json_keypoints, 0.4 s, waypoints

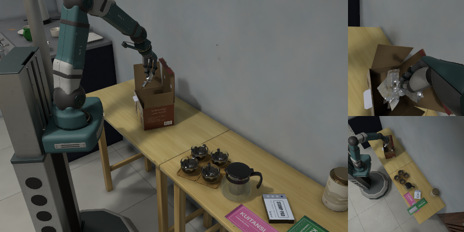R 351 385 247, -10 -13 -99, 62 77 -16, 0, tips 16 38 125, 23 51 126, 4 48 125. Base. Camera 372 -1094 923, 6 85 -53, 100 -7 -1
{"arm": {"points": [363.4, 400.7, 365.2, 344.9, 377.5, 248.5, 357.3, 392.9, 245.2], "thumb": [16.1, 38.0, 125.0], "index": [22.5, 51.3, 125.9], "middle": [4.1, 47.8, 124.7]}, "base": [0.0, 0.0, 0.000]}

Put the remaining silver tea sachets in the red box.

{"arm": {"points": [372.7, 404.4, 260.8, 351.3, 378.4, 145.2, 363.8, 393.6, 141.3], "thumb": [16.8, 53.5, 119.4], "index": [20.0, 39.0, 120.9], "middle": [4.7, 44.0, 122.9]}, "base": [0.1, 0.0, 0.000]}
